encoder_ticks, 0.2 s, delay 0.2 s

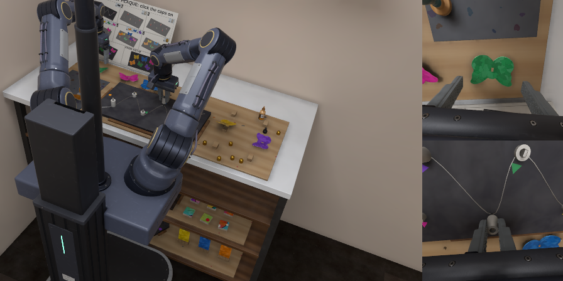R joints -11 50 26 96 -58 53 70, 485 6 913, 21 0 -98, 1 100 0, 16. L joints 19 51 7 54 -26 71 -15, 607 394 920, 0 0 -100, 14 99 0, 95. Torso joints 523. Base. Camera -795 -530 1905, 74 18 -65, 34 -93 13
1920,2614,2346,3146,1387,2654,2848,16,2262,2632,2122,2660,1751,2856,1874,95,523,0,0,2048

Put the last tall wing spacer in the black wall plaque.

1929,2628,2350,3148,1367,2647,2861,13,2262,2632,2122,2660,1751,2856,1874,95,523,0,0,2048
